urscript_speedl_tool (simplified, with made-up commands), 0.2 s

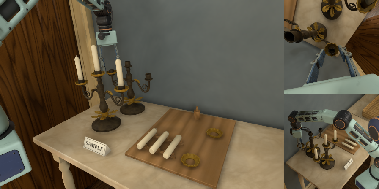R -177 215 948, 1 100 0, -98 1 -18, 54. Camera 428, -3 37 93, 100 8 0

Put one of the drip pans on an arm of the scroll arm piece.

speedl(in_tool([-0.001, -0.002, 0.012, 0.00, 0.00, 0.00]), a=5)
rq_move(123)
